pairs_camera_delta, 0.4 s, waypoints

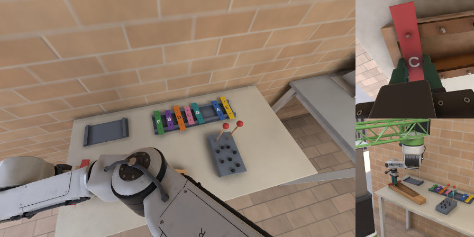R -392 250 530, 0 51 86, 100 -1 1, 29. Base. Camera 1422, 0 -51 -86

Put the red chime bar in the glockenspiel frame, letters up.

position x=+0 y=+0 z=+0 rotation rx=+0.0 ry=+0.2 rz=-0.1 grip=+15 | base forward=+0 left=+0 turn_left=+0.0
